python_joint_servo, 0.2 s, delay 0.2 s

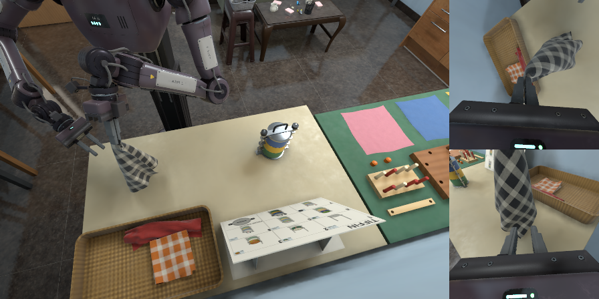R joints -3 59 -35 115 -25 4 32, 402 -93 165, 37 79 -49, 91 -41 3, 24. L joints 21 20 -46 130 12 -110 -61, 446 63 328, 53 3 -85, -84 15 -52, 2. Torso joints 845. Base. Camera 746 410 844, -50 -5 -86, -11 99 1
right.servo_j([-0.048, 1.037, -0.619, 2.000, -0.443, 0.069, 0.555])
right.gripper.move(0.024)
left.servo_j([0.361, 0.344, -0.796, 2.276, 0.208, -1.924, -1.067])
left.gripper.move(0.002)
torso.move(0.845)
base.move(0.000, 0.000, 0.000)

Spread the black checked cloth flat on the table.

right.servo_j([-0.113, 0.998, -0.597, 1.953, -0.332, 0.193, 0.524])
left.servo_j([0.460, 0.282, -0.739, 2.256, 0.182, -1.956, -1.233])
left.gripper.move(0.000)
base.move(0.000, 0.000, -0.001)
